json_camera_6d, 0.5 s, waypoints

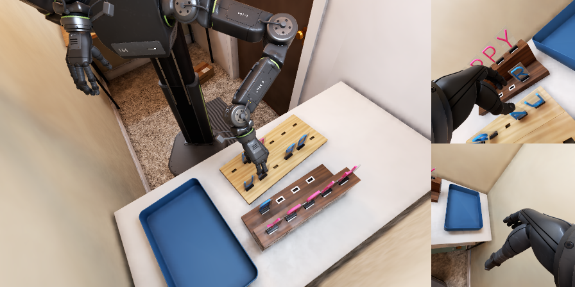R -311 -178 578, 14 52 84, -12 85 -51, 81, tips 13 -10 103, 18 89 104, 3 90 105, -11 90 102, -24 88 86. L 136 80 736, 16 56 81, -57 -62 54, 40, tips 13 -13 104, 20 -66 105, 5 -66 105, -8 -34 54, -18 -33 49. Base. Camera 865, -14 -53 -84
{"right": {"position": [-0.311, -0.178, 0.578], "rotation": [0.983, 0.032, -0.180, -0.122, 0.851, -0.512], "gripper": 0.081, "thumb": [0.013, -0.010, 0.103], "index": [0.018, 0.089, 0.104], "middle": [0.003, 0.090, 0.105], "ring": [-0.011, 0.090, 0.102], "little": [-0.024, 0.088, 0.086]}, "left": {"position": [0.136, 0.080, 0.736], "rotation": [-0.808, 0.548, -0.218, -0.568, -0.624, 0.538], "gripper": 0.040, "thumb": [0.013, -0.013, 0.104], "index": [0.020, -0.066, 0.105], "middle": [0.005, -0.066, 0.105], "ring": [-0.008, -0.034, 0.054], "little": [-0.018, -0.033, 0.049]}, "base": [0.000, 0.000, 0.000]}

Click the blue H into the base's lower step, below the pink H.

{"right": {"position": [-0.311, -0.178, 0.578], "rotation": [0.983, 0.032, -0.181, -0.122, 0.850, -0.513], "gripper": 0.081, "thumb": [0.013, -0.010, 0.103], "index": [0.018, 0.089, 0.104], "middle": [0.003, 0.090, 0.105], "ring": [-0.011, 0.090, 0.102], "little": [-0.024, 0.088, 0.086]}, "left": {"position": [0.123, 0.015, 0.841], "rotation": [-0.798, 0.561, -0.221, -0.586, -0.637, 0.501], "gripper": 0.040, "thumb": [0.013, -0.013, 0.105], "index": [0.020, -0.066, 0.105], "middle": [0.005, -0.066, 0.105], "ring": [-0.008, -0.034, 0.055], "little": [-0.017, -0.032, 0.050]}, "base": [0.000, 0.000, 0.000]}
